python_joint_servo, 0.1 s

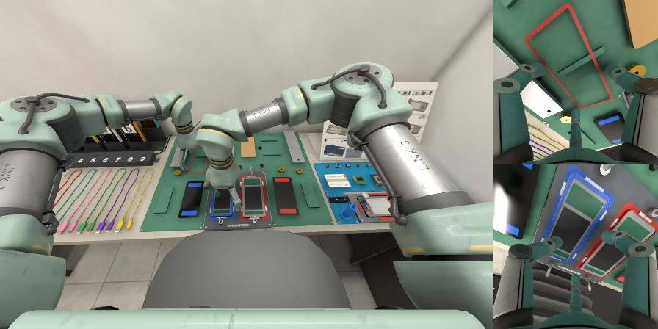R joints 101 3 -105 105 -108 87 -18, 392 63 57, 0 -1 -100, 3 -100 1, 84, tips 0 -33 147, 45 26 146, -57 33 146. L joints 96 32 -111 79 -106 87 -69, 581 212 19, 0 -2 -100, 2 -100 2, 102, tips 0 58 146, 51 -29 146, -51 -29 146. Torso joints 287. Base. Head 0 48. Camera 106 0 517, 67 0 -75, 0 -100 0
right.servo_j([1.770, 0.044, -1.839, 1.827, -1.888, 1.524, -0.309])
right.gripper.move(0.084)
right.move_thumb(0.000, -0.033, 0.147)
right.move_index(0.045, 0.026, 0.146)
right.move_middle(-0.057, 0.033, 0.146)
left.servo_j([1.677, 0.550, -1.939, 1.372, -1.845, 1.510, -1.207])
left.gripper.move(0.102)
left.move_thumb(0.000, 0.058, 0.146)
left.move_index(0.051, -0.029, 0.146)
left.move_middle(-0.051, -0.029, 0.146)
torso.move(0.287)
base.move(0.000, 0.000, 0.000)
head.move(-0.001, 0.837)

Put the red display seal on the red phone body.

right.servo_j([1.775, 0.052, -1.841, 1.835, -1.882, 1.516, -0.315])
right.gripper.move(0.085)
right.move_thumb(0.000, -0.032, 0.147)
right.move_middle(-0.059, 0.034, 0.146)
left.servo_j([1.672, 0.550, -1.939, 1.369, -1.846, 1.506, -1.206])
left.move_thumb(0.000, 0.059, 0.146)
left.move_middle(-0.051, -0.030, 0.146)
